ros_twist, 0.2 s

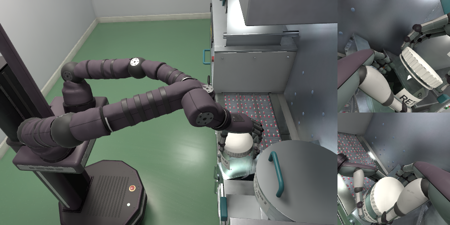R 816 -234 1190, 12 1 -99, 88 45 11, 92, tips 16 -9 142, 21 99 141, 4 98 140, -13 95 136, -28 98 121. L 828 -226 1112, 0 -98 -20, -99 2 -12, 99, tips 16 15 140, 21 -99 141, 4 -99 141, -13 -98 136, -27 -99 120. Camera 707 -741 1822, -14 70 -70, 99 11 -9

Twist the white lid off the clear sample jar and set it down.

right_twist: {linear: {x: 0.001, y: -0.002, z: 0.003}, angular: {x: -0.12, y: -0.03, z: 0.88}}
right_gripper: {position: 0.078}
right_thumb: {thumb_x: -0.001, thumb_y: -0.026, thumb_z: 0.002}
right_index: {index_x: -0.001, index_y: 0.016, index_z: 0.003}
right_middle: {middle_x: 0.001, middle_y: 0.009, middle_z: -0.002}
right_ring: {ring_x: 0.000, ring_y: 0.000, ring_z: 0.000}
right_little: {little_x: 0.000, little_y: 0.000, little_z: 0.000}
left_twist: {linear: {x: 0.000, y: 0.000, z: 0.000}, angular: {x: 0.00, y: 0.00, z: 0.00}}
left_gripper: {position: 0.084}
left_thumb: {thumb_x: 0.000, thumb_y: 0.000, thumb_z: 0.000}
left_index: {index_x: 0.000, index_y: 0.000, index_z: 0.000}
left_middle: {middle_x: 0.000, middle_y: 0.000, middle_z: 0.000}
left_ring: {ring_x: 0.000, ring_y: 0.000, ring_z: 0.000}
left_little: {little_x: 0.000, little_y: 0.000, little_z: 0.000}
